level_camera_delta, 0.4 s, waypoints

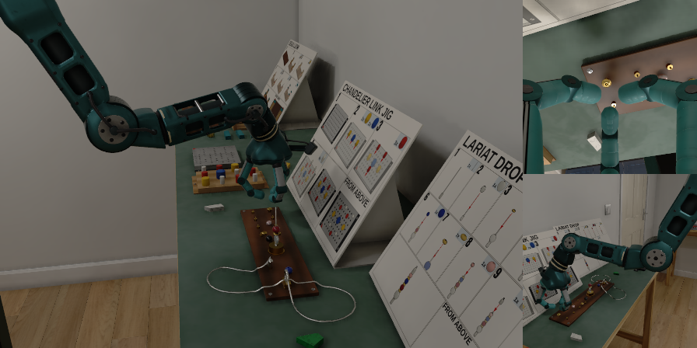R 7 463 1064, -1 100 -1, -58 -1 -81, 20, tips 0 -19 136, 16 9 136, -16 9 137. Camera 505, -1 35 94, 100 2 0

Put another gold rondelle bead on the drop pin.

R500531502501501499499t500500500i500500500m500500500
